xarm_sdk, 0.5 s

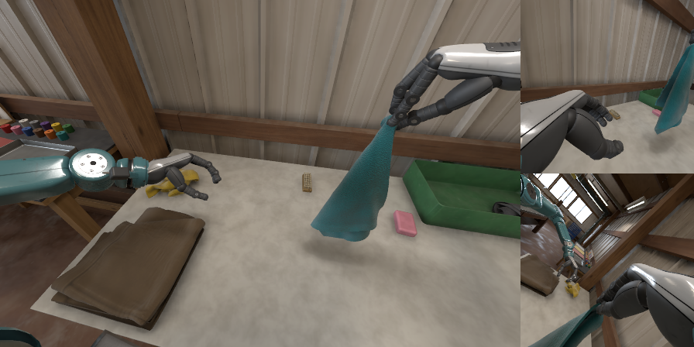R 484 -87 436, 12 45 -88, 17 87 47, 0, tips 14 38 126, 22 49 125, 5 44 124. L 430 249 231, 4 -77 -64, -98 8 -17, 40, tips 15 -20 125, 21 -75 126, 4 -74 125. Base. Head 18 42. Camera 144 26 580, 71 23 -67, 31 -95 0
right.set_servo_cartesian([483.6, -86.9, 435.8, 152.0, 1.7, 167.7])
right.set_gripper_position(0)
right.move_thumb(13.8, 38.4, 125.6)
right.move_index(22.1, 48.6, 125.1)
right.move_middle(4.6, 43.7, 123.6)
left.set_servo_cartesian([429.7, 248.8, 230.8, -165.3, -48.9, -106.1])
left.set_gripper_position(351)
left.move_thumb(14.9, -19.7, 124.6)
left.move_index(21.1, -74.5, 125.6)
left.move_middle(4.2, -74.1, 125.4)
base.move(0.0, 0.0, 0.0)
head.move(18.0, 42.0)

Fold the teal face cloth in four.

right.set_servo_cartesian([471.0, -84.6, 436.6, 153.5, 0.9, 182.0])
right.move_thumb(16.2, 53.6, 119.9)
right.move_index(20.4, 40.6, 121.7)
right.move_middle(4.7, 43.0, 123.2)
left.set_gripper_position(353)
left.move_thumb(15.1, -19.8, 124.5)
left.move_index(21.1, -73.9, 125.6)
head.move(17.9, 42.1)
